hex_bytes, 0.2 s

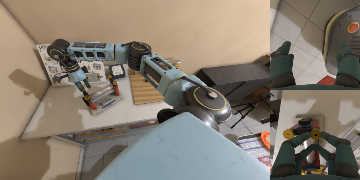R -287 401 337, 0 100 -1, -58 1 81, 18, tips 18 -15 130, 19 19 130, -19 3 130, -19 -6 130. L -235 982 -249, 0 100 0, 72 0 70, 112, tips 19 66 131, 19 -66 131, -19 -66 131, -19 66 131. Base. Head -44 52. Camera 1355, 0 78 62, 100 0 0

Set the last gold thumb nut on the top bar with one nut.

8017FF80D800800800F7F800800800800800800800800800800800800800800800800800800000800800800800800800800800800800800800800800800800800
